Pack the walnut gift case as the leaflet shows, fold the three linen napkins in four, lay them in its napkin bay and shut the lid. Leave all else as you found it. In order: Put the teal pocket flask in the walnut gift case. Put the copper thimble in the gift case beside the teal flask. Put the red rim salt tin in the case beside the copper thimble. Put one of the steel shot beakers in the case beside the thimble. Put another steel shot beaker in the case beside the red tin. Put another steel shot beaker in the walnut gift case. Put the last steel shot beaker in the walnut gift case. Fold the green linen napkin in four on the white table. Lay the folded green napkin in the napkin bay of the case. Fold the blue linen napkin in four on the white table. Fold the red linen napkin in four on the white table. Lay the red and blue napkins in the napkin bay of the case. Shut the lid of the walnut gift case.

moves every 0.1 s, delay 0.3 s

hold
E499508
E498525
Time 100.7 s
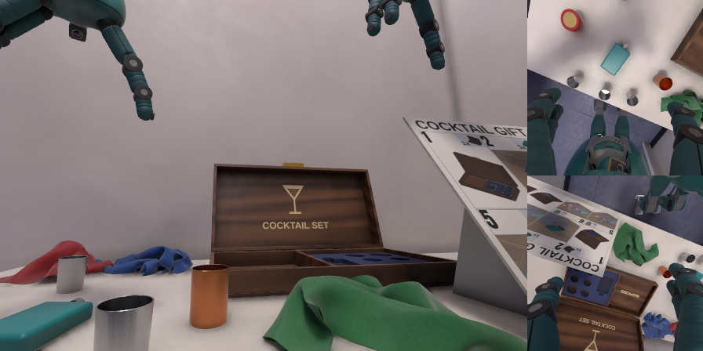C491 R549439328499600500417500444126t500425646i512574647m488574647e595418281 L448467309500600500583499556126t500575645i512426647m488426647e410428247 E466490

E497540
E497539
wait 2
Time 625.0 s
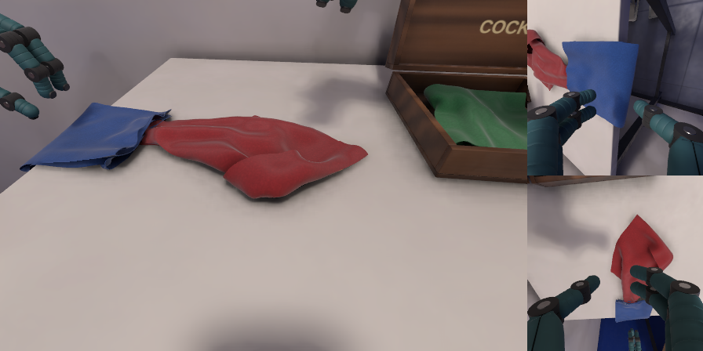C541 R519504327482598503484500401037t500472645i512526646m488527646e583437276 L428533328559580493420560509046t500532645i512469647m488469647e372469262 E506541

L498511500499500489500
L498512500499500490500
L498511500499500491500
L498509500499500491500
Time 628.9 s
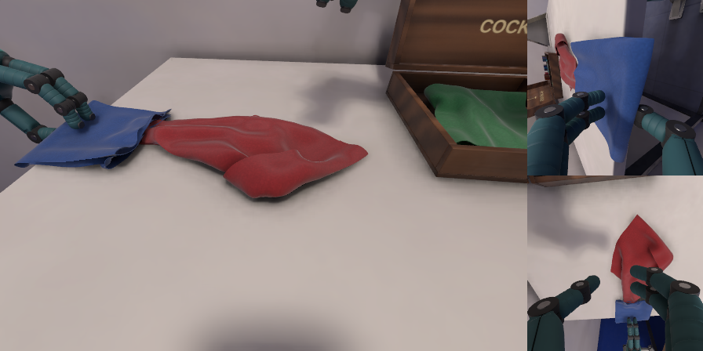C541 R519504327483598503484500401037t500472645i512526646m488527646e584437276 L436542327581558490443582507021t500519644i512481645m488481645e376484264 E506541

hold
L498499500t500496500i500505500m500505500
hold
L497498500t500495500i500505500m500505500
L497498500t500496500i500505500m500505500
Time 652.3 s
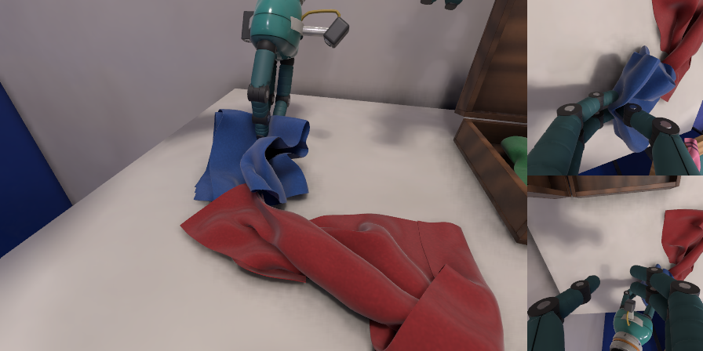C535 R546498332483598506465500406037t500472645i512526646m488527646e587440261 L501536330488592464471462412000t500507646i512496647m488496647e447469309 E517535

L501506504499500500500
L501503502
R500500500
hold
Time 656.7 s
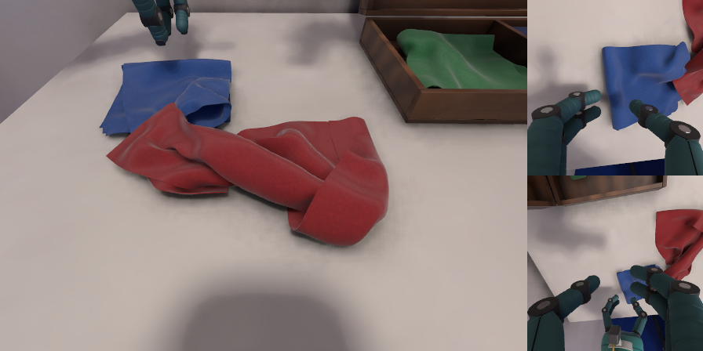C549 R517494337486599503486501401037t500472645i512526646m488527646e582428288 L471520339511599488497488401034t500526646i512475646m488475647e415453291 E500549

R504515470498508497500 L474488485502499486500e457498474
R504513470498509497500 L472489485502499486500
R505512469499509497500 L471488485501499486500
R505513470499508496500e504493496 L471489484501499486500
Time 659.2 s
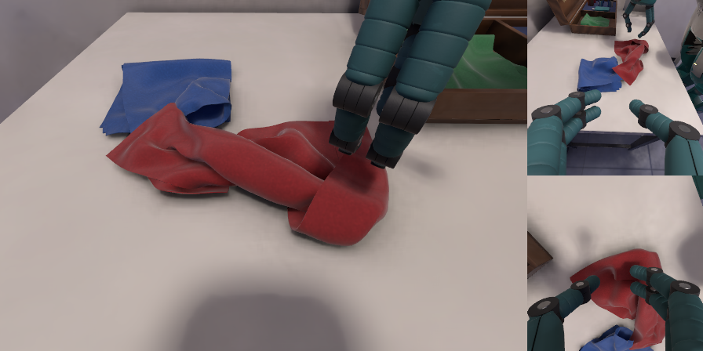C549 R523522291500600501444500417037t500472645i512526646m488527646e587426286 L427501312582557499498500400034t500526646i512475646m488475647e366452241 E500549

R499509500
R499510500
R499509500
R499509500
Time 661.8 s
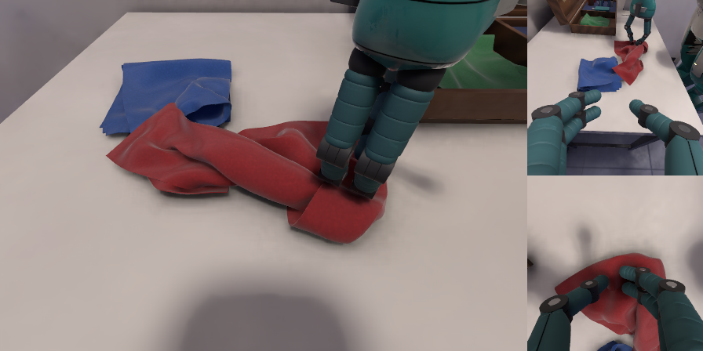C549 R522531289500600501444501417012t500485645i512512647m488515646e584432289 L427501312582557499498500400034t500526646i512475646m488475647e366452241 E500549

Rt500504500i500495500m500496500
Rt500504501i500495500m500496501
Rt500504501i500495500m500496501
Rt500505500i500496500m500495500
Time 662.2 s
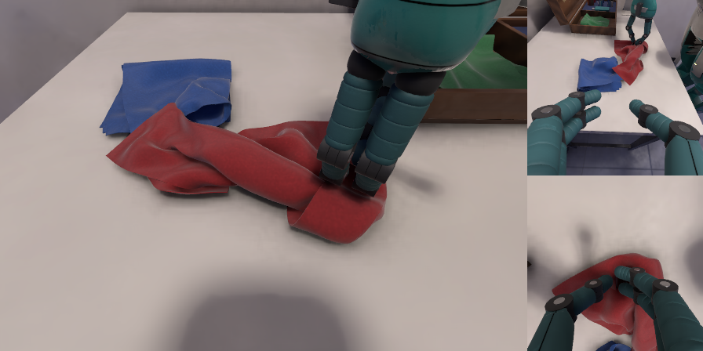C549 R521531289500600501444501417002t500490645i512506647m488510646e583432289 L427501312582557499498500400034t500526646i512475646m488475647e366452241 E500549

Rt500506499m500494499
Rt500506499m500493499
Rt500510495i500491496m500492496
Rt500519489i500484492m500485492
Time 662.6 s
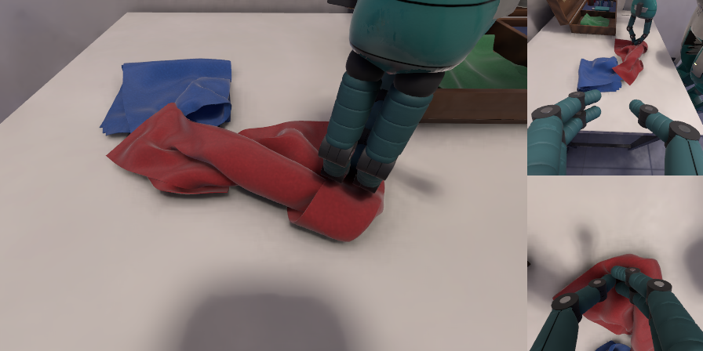C549 R521531289500600501444501417000t500494646i512502648m488506647e583432289 L427501312582557499498500400034t500526646i512475646m488475647e366452241 E500549

Rt500525484i500480488m500479488
Rm500481490
Rt500519488
Ri500482490m500489494
R500499500499499500500t500516490i500485491m500491495
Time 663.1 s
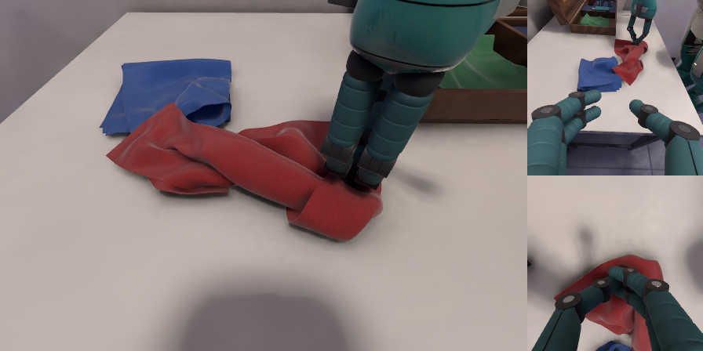C549 R521531289500600501444501417000t500501643i512500646m488496643e583432289 L427501312582557499498500400034t500526646i512475646m488475647e366452241 E500549

R500498500499497500500t500501497i500499497m500505500e499496499
R500498501500495500500t500479502i500520501m500524503
R500497501501493500500t500474502i500524501m500530503
R501498501500493500500t500475504i500521501
R501497501500493500500t500481502i500517500m500520502
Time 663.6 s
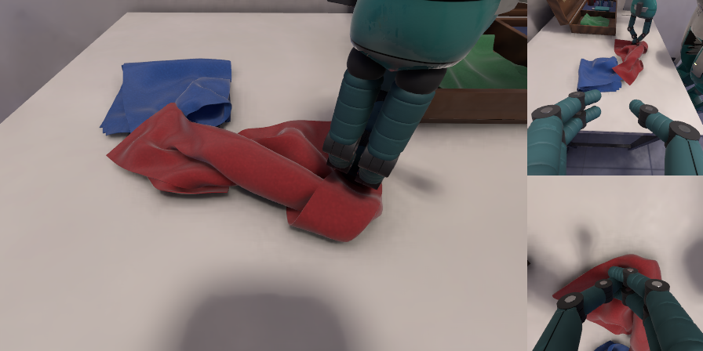C549 R521531289500600500447500415000t500500642i512502646m488498643e583431288 L427501312582557499498500400034t500526646i512475646m488475647e366452241 E500549

R501497501500494500500
R500497501500494500500i500506500
R500497501500493500500
R500497501500493500500
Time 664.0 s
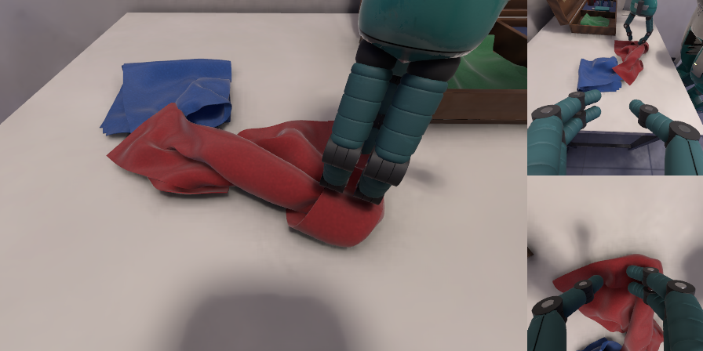C549 R521530289500600500456500410037t500473645i512526646m488527646e584431288 L427501312582557499498500400034t500526646i512475646m488475647e366452241 E500549

R501497501500493500500
R501498501500494500500
R500498501500494500500
R500497501500493500500
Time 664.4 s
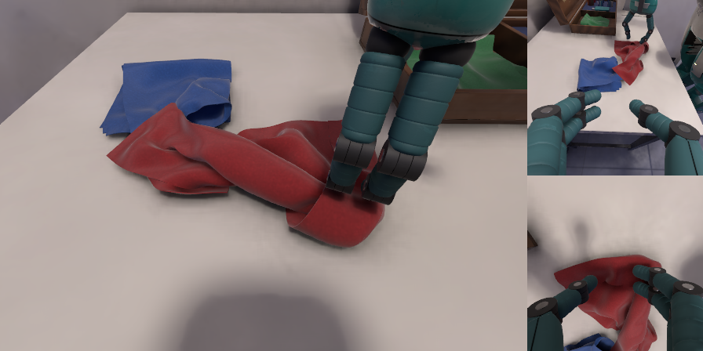C549 R521528290500600500465500406044t500469645i512530646m488530646e585430288 L427501312582557499498500400034t500526646i512475646m488475647e366452241 E500549

R500497501500493500500
R500497501500493500500
R501498501500495500500
R501499501500497500500
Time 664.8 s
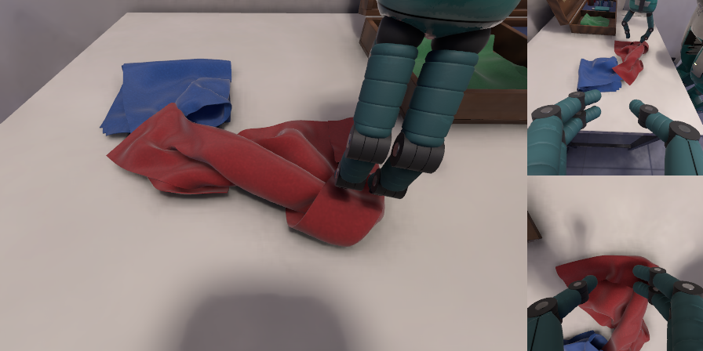C549 R522527290500600500474500403044t500469645i512530646m488530646e585430287 L427501312582557499498500400034t500526646i512475646m488475647e366452241 E500549

hold
hold
R498500498500502500500t500501500m500499500
R497499496500503500500t500507498i500495499m500495499
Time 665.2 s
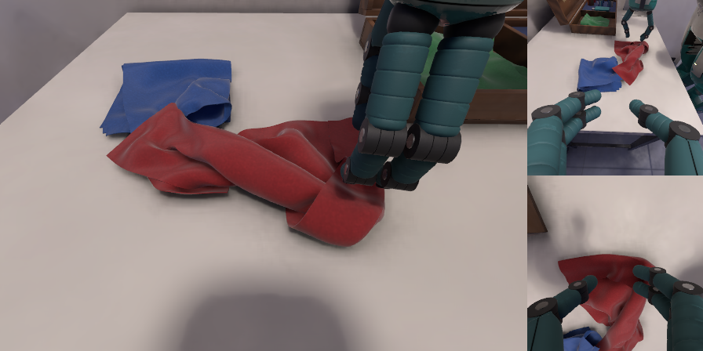C549 R522526290500600500481500402044t500469645i512530646m488530646e586430287 L427501312582557499498500400034t500526646i512475646m488475647e366452241 E500549

R495499493500505500500t500503500i500497500m500497500
R493499490500507500500t500506499i500495499m500496499
R492499488500508500500t500513497i500490498m500490498e489495502
R492499488500508500500t500502500i500498500m500498500
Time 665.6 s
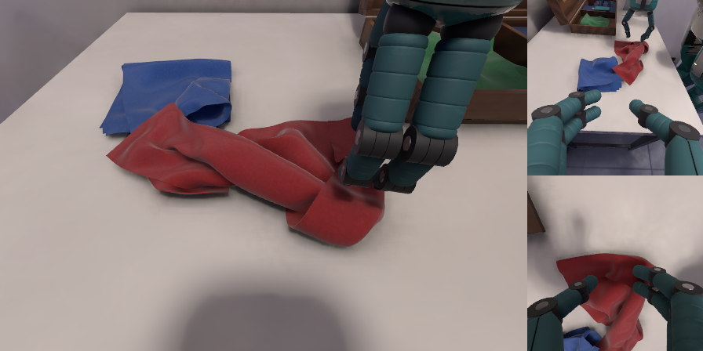C549 R521526289500600500478500403038t500473645i512528646m488528646e584429287 L427501312582557499498500400034t500526646i512475646m488475647e366452241 E500549

R492499488500508500500t500495501i500502501m500502501
R492499489500507500500t500492502
R493500490500507500500i500503501
R493501490500507500500
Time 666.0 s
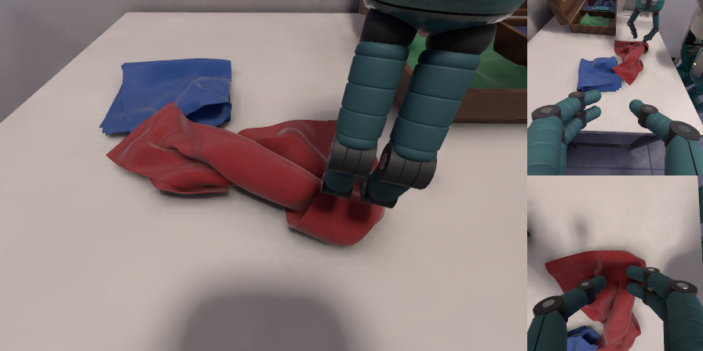C549 R518526284500600500466500406026t500479644i512522645m488522645e580428288 L427501312582557499498500400034t500526646i512475646m488475647e366452241 E500549

R493502490500506500500
R494503490500506500500
R495505492499506501500
R495507493499504501500
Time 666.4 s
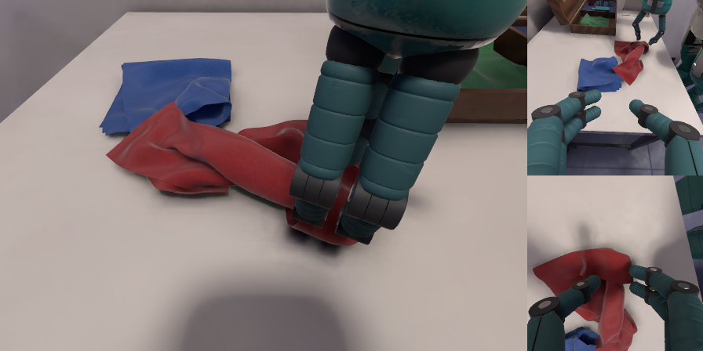C549 R514526280500600501457501410036t500473645i512526647m488526646e576428289 L427501312582557499498500400034t500526646i512475646m488475647e366452241 E500549

R497508496500502500500
R499508498
R500509500
R500509500
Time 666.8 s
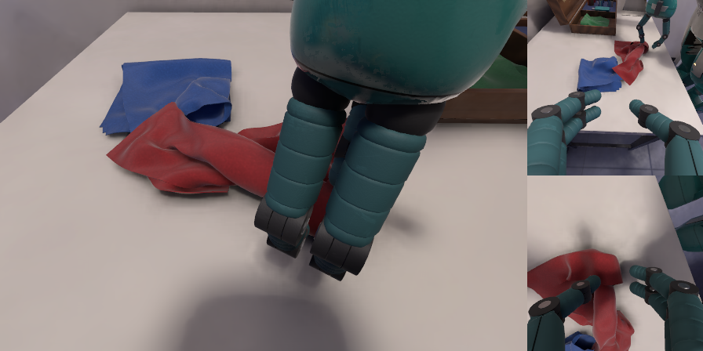C549 R512528277499600500450500413036t500473645i512526647m488526646e573430291 L427501312582557499498500400034t500526646i512475646m488475647e366452241 E500549

R500508500
R500506500e497501501
hold
R500501500
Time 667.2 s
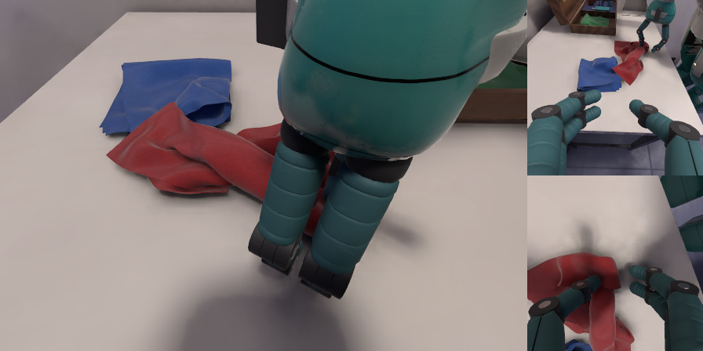C549 R512532276500600500450500413036t500473645i512526647m488526646e572432292 L427501312582557499498500400034t500526646i512475646m488475647e366452241 E500549

hold
Rt500499501
Rt500503500i500496500m500497500
R500501501t500505500i500495500m500496500
R501501502t500505500i500495500
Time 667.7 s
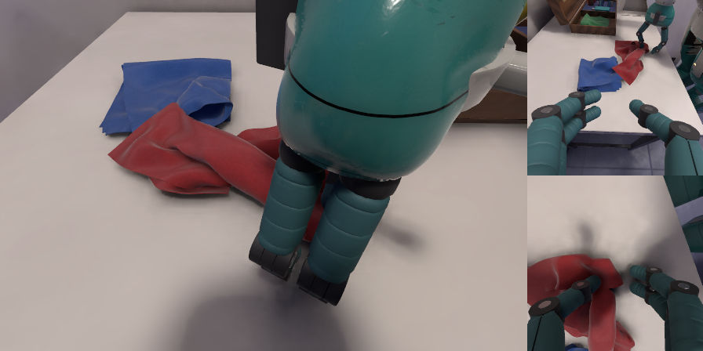C549 R512533276500600500450500413036t500473646i512526647m488526646e571432292 L427501312582557499498500400034t500526646i512475646m488475647e366452241 E500549

R501500503t500505500i500495500m500496500
R501500502t500505500i500495500m500496500
R501500502t500505500i500495500m500496500
R502500502t500505500i500495500m500496500
R502500502t500504500i500495500m500496500
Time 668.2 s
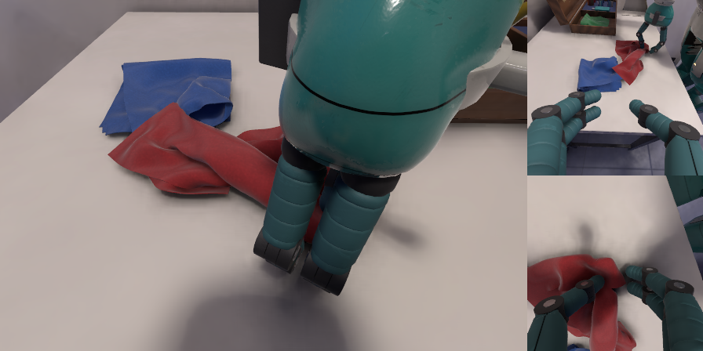C549 R512533277500600500450500413024t500479645i512520647m488521646e572432292 L427501312582557499498500400034t500526646i512475646m488475647e366452241 E500549

R501500502t500504500i500495500m500496500
R501500502t500504500i500495500m500496500
R501500502t500504500i500495500m500496500
R501500502t500505500i500495500m500496500
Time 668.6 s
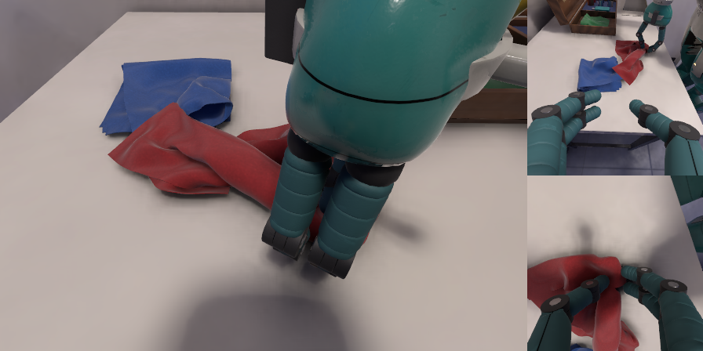C549 R513533278500600500450500413013t500485645i512514647m488516646e573432291 L427501312582557499498500400034t500526646i512475646m488475647e366452241 E500549

R501500502t500505500i500495500m500496500
Rt500505500i500494500m500496500
Rt500505500i500494499m500496500
Rt500506500i500493499m500496500
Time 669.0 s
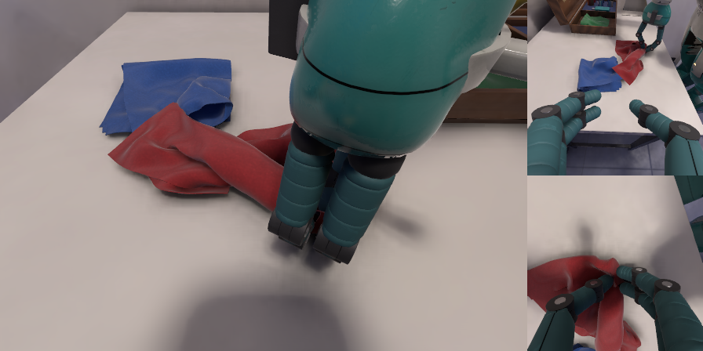C549 R513533279500600500450500413003t500490645i512508647m488512646e573432291 L427501312582557499498500400034t500526646i512475646m488475647e366452241 E500549

Rt500502499m500495500
Ri500497499m500494500
Ri500497498m500494499
Rm500493499
Rt500508497i500492497m500495498
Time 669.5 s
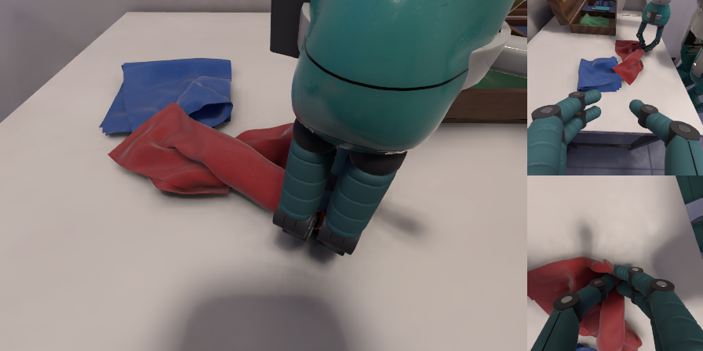C549 R513533279500600500450500413000t500491647i512506648m488508647e573432291 L427501312582557499498500400034t500526646i512475646m488475647e366452241 E500549

Rt500517492i500485494m500489494
R500500500500501500500t500525486i500479489m500483490
R500497501t500527484i500478488m500481489
R498493502500502500500m500483491
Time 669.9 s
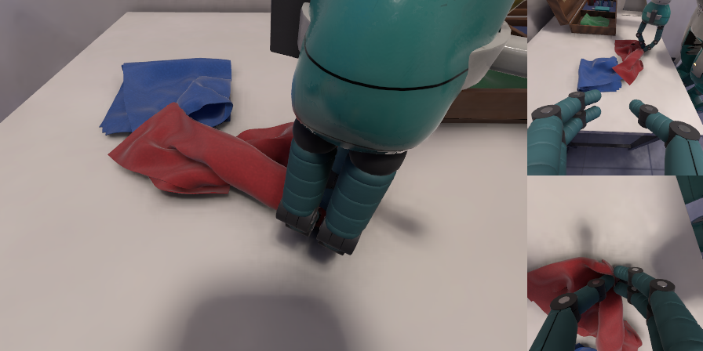C549 R513533279500600500450500413000t500491647i512506648m488505648e573432291 L427501312582557499498500400034t500526646i512475646m488475647e366452241 E500549

R497489502500503500500t500523486m500489494
R496485503500504500500m500493496
R495483503500505500500
R495483503500506500500
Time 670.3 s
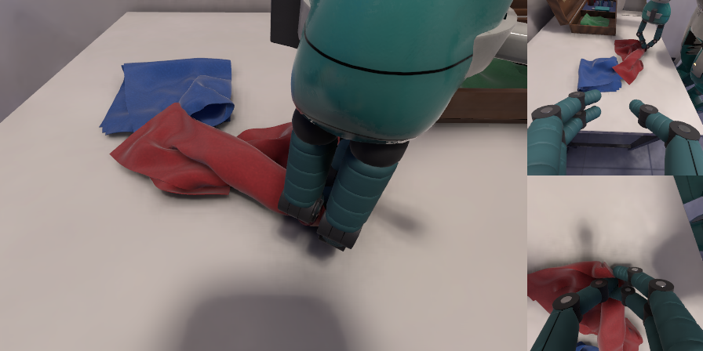C549 R513531280500600500448500415000t500495645i512506648m488495642e574431291 L427501312582557499498500400034t500526646i512475646m488475647e366452241 E500549

R495483504500506500500
R494483504500506500500
R493482504500506500500
R492482505500507500500e496487495
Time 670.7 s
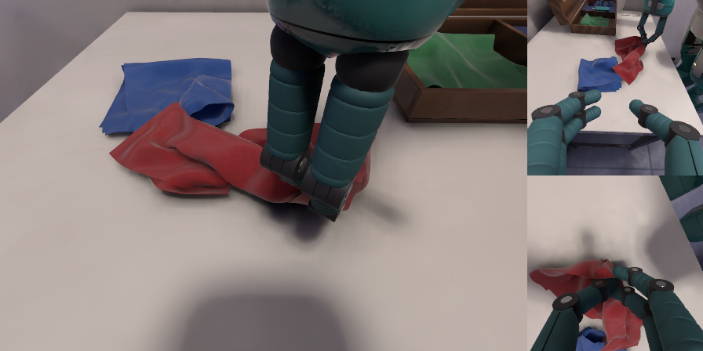C549 R511524281500600500441500419000t500495645i512505648m488495642e574426289 L427501312582557499498500400034t500526646i512475646m488475647e366452241 E500549

R490482507500508500500
R488482507500509500500
R488484507499510500500
R487483508500510500500
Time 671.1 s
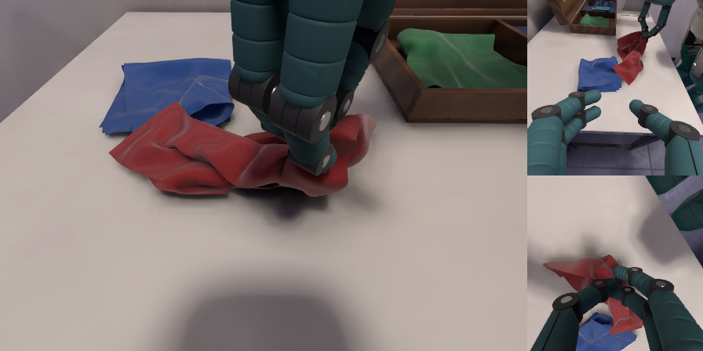C549 R508516283500600501434500425000t500495645i512505648m488495642e573421287 L427501312582557499498500400034t500526646i512475646m488475647e366451241 E500549

R487483508500510500500
R487483508500510500500
R486483509500510500500
R487484508500509500500
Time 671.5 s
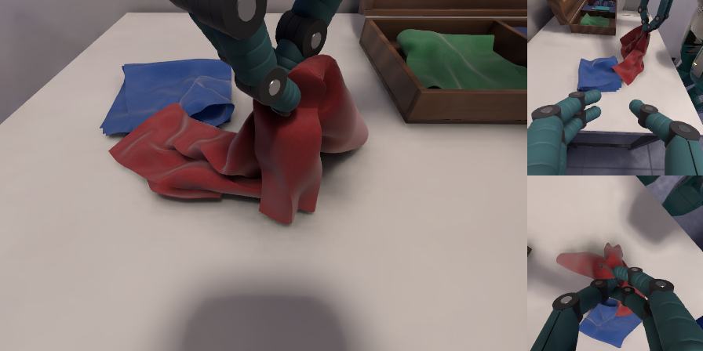C549 R502509286500600500424500436000t500495645i512505648m488495642e569419286 L427501312582557499498500400034t500526646i512475646m488475647e366452241 E500549

R488485508500509500500
R489485508500509500500e490491496
R489486507500509500500
R489487506500509500500
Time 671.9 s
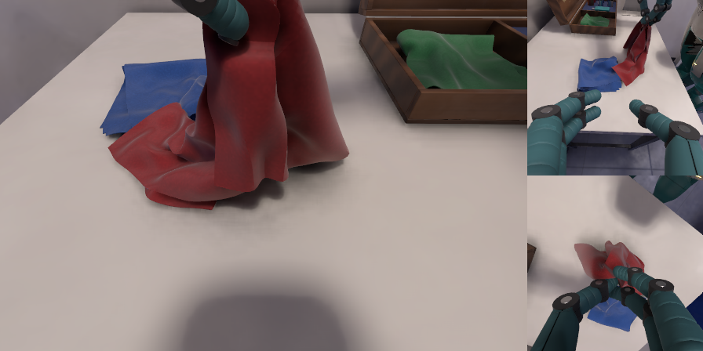C549 R497501290500600500415500447000t500495645i512505648m488495642e566416286 L427501312582557499498500400034t500526646i512475646m488475647e366452241 E500549

R490487506500509500500
R491488507501508500500
R491488507501508500500
R491488506500508500500
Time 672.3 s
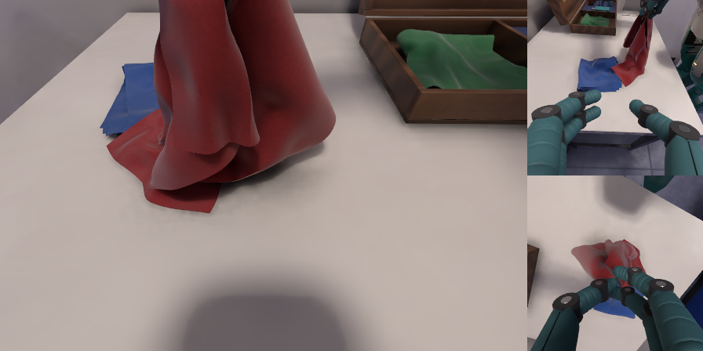C549 R492495293500600500409500459000t500495645i512505648m488495642e561413284 L427501312582557499498500400034t500526646i512475646m488475647e366452241 E500549

R491488506500508500500
R491488506500508500500
R491488506500508500500
R492488506500508501500
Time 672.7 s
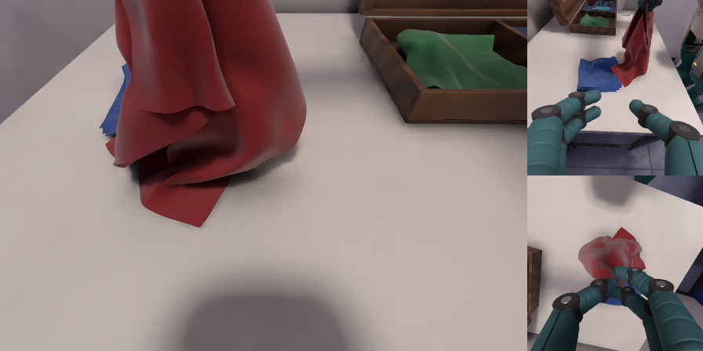C549 R488490295500600500404500471000t500495645i512505648m488495642e558411283 L427501312582557499498500400034t500526646i512475646m488475647e366452241 E500549

R494491505500506500500
R496495503500504500500
R497498502
R499499501
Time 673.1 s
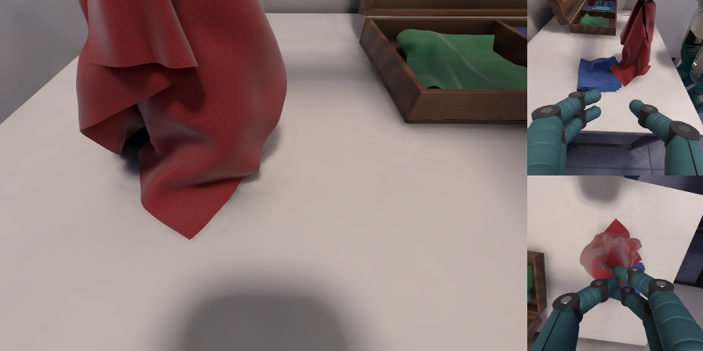C549 R485485298500600500402500482000t500495645i512505648m488495642e555410282 L427501312582557499498500400034t500526646i512475646m488475647e366452241 E500549

hold
hold
hold
hold
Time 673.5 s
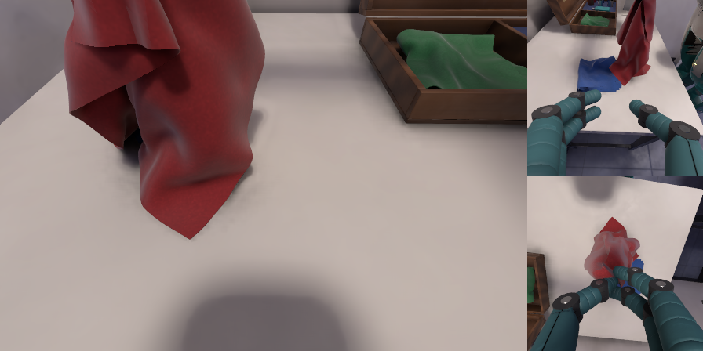C549 R484484299500600500401500484000t500495645i512505648m488495642e554410282 L427501312582557499498500400034t500526646i512475646m488475647e366452241 E500549

E510491
E534471
E561448
E576435
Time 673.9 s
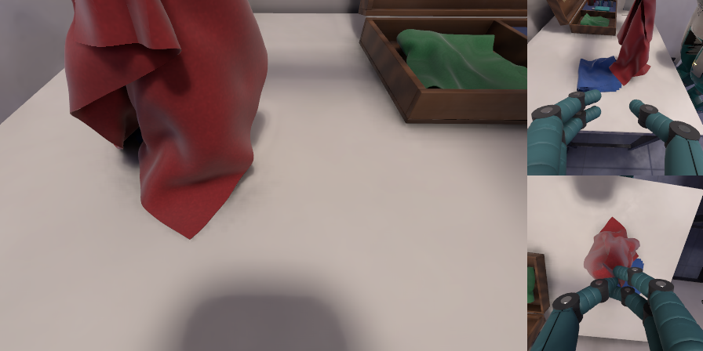C549 R484484299500600500401500484000t500495645i512505648m488495642e554410282 L427501312582557499498500400034t500526646i512475646m488475647e366452241 E500549

E567442
hold
hold
hold
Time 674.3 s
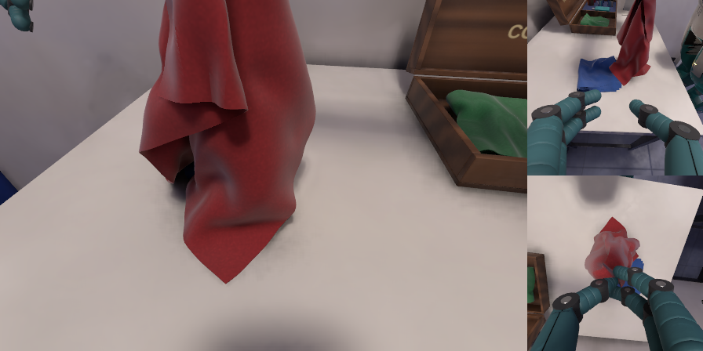C541 R492492295500600500400500499000t500495645i512505648m488495642e559418268 L438509316581557487484500401034t500526646i512475646m488475647e366460255 E514537

hold
hold
hold
hold
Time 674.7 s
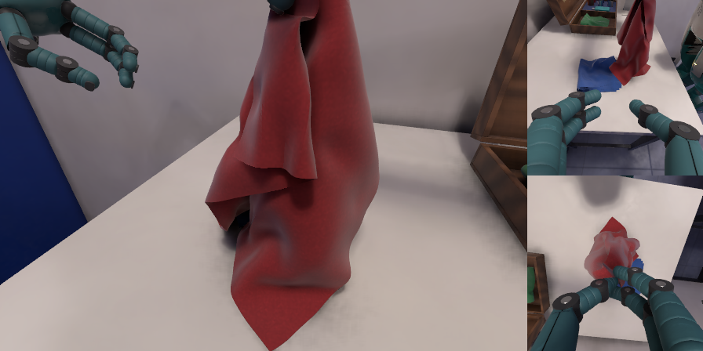C531 R502492298500600500402500519000t500495645i512505648m488495642e563419259 L454510330577557471465500406034t500526646i512475646m488475647e372460284 E520532

R500500500500502500500e498496498
R500499500500504500500
R499499500500506500500
R499499500500509500500
R500499501500513500500
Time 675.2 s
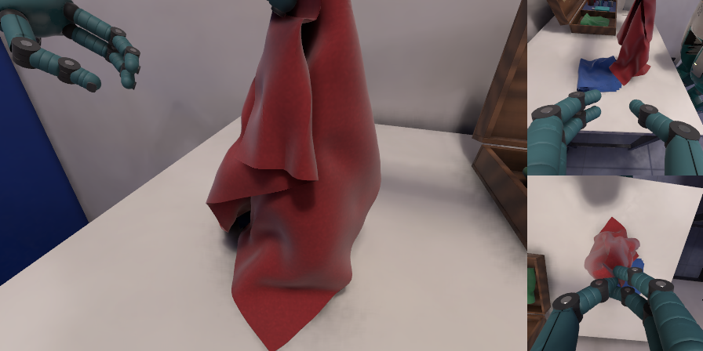C531 R502492298500600500402500522000t500495645i512505648m488495642e563418258 L454510330577557471464500407034t500526646i512475646m488475647e372460284 E520531

R500498501500516500500
R499498501500518500500
R499498501500519500500e495494497
R499498501500519500500
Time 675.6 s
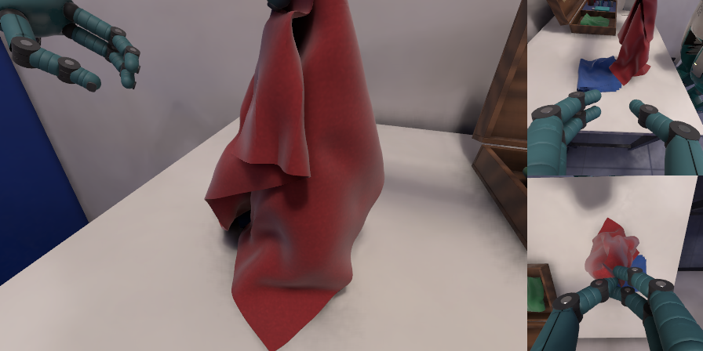C531 R502492298500600500408500539000t500495645i512505648m488495642e562417257 L454510330577557471464500407034t500526646i512475646m488475647e372460284 E520531

R499498501500519500500
R499499501500519500500
R499499501501519501500e494492496
R499498501501519500500
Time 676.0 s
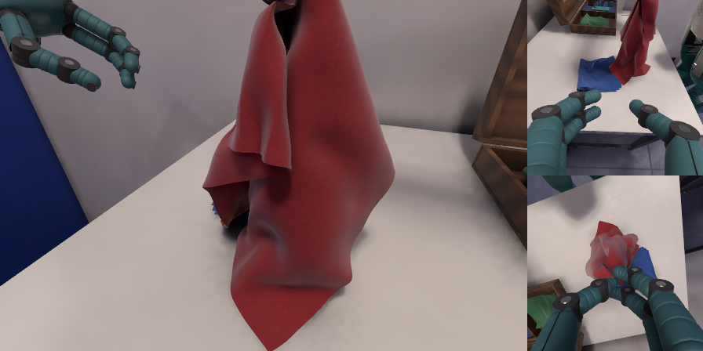C531 R502491299500600500423500564000t500495645i512505648m488495642e560414256 L454510330577557471464500407034t500526646i512475646m488475647e372460284 E520531

R499498500500519500500
R499498501500519500500
R500498501500520500500
R500498501500520500500
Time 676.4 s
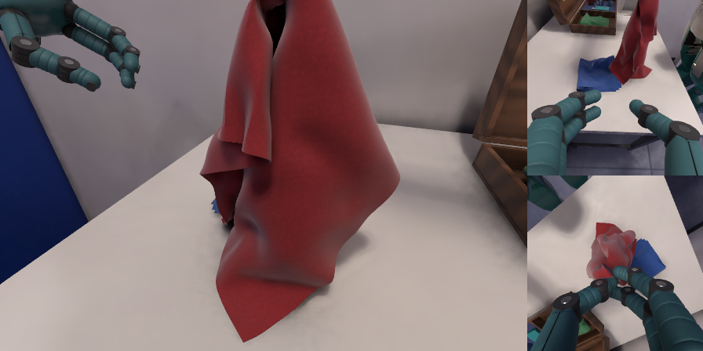C531 R501490299500600500444500583000t500495645i512506648m488495642e557411255 L454509330577557471464500407034t500526646i512475646m488475647e372460284 E520532

R499498501500519501500e494493495
R499498501500519501500
R499498501500519500500
R499500501500519500500
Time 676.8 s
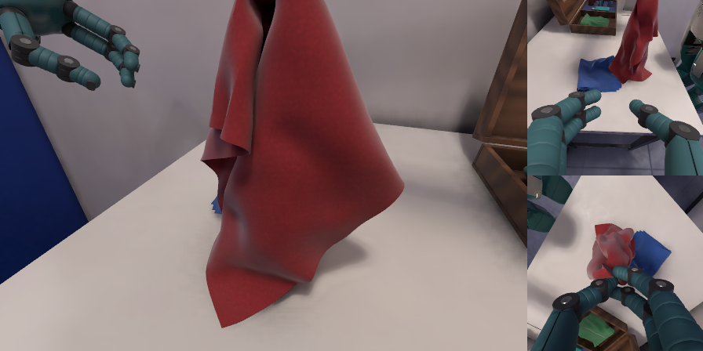C531 R501489299500600500471500596000t500495645i512506648m488495642e555409253 L454510330577557471464500407034t500526646i512475646m488475647e372460284 E520532

R499498501500519500500
R500497501500519500500
R499498501501519500500
R499498501501519500500
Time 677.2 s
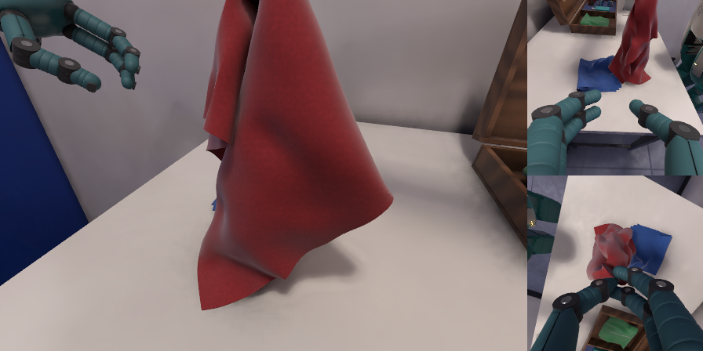C531 R501489300500600500499500600000t500495645i512506648m488495642e553408252 L454510330577557471464500407034t500526646i512475646m488475647e372460284 E520531

R499498501500519500500e499500500
R499498501500520500500
R500499501500520500500
R499498501500519500500e499500500
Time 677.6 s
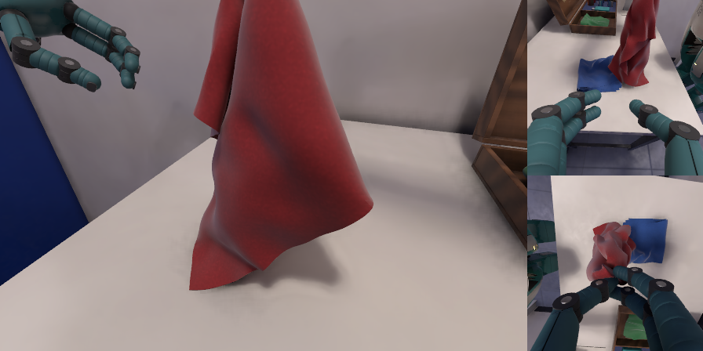C531 R500488300500600501528500596000t500495645i512506648m488495642e551406251 L454510330577557471464500407034t500526646i512475646m488475647e372460284 E520531

R498498501500519500500
R499498501500519500500
R499498501500519500500e500501501
R499498501501519500500e505503502
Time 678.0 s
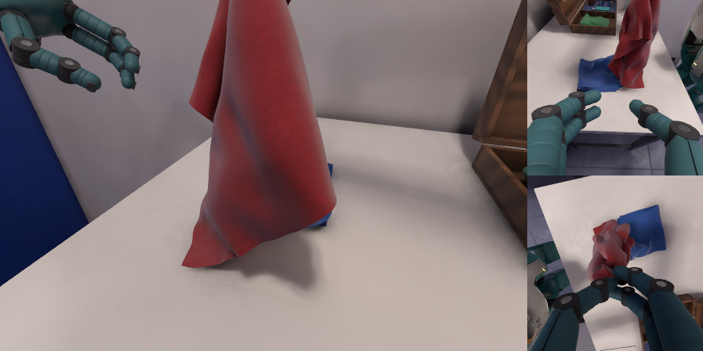C531 R500487301500600500555500584000t500495645i512506648m488495642e550406251 L454510330577557471464500407034t500526646i512475646m488475647e372460284 E520531

R500499501501519500500
R499497501500519500500
R499498501500519501500e501502502
R499499501500519501500
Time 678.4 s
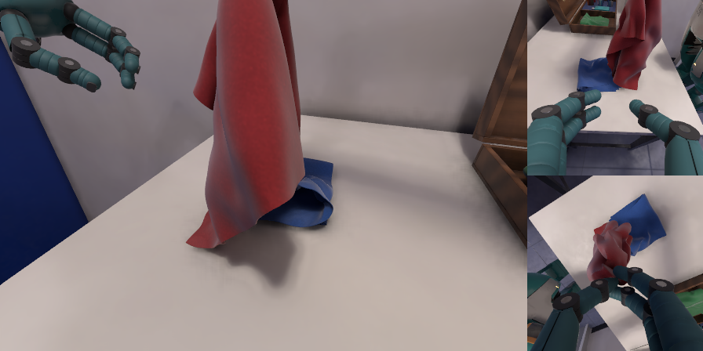C531 R500486301500600501576499565000t500495645i512506648m488495642e551406251 L454510330577557471464500407034t500526646i512475646m488475647e372460284 E520532

R500499501500519500500
R499498501500519500500e498499499
R499498501500517500500e503503502
R499498501500514500500
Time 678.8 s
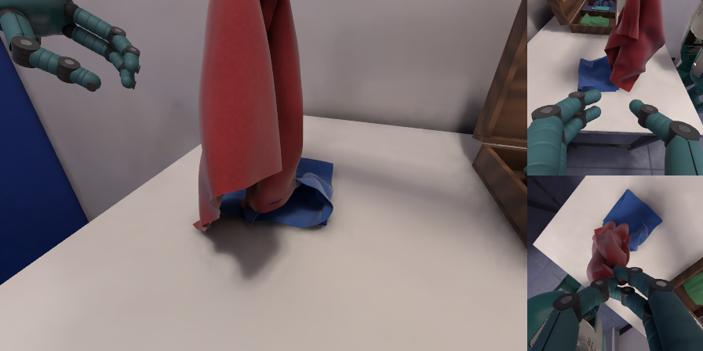C531 R499485302500600500592500540000t500495645i512506648m488495642e550406251 L454510330577557471464500407034t500526646i512475646m488475647e372460284 E520532

R499499500500511500500
R499499500500507500500
R500500500500504500500
hold
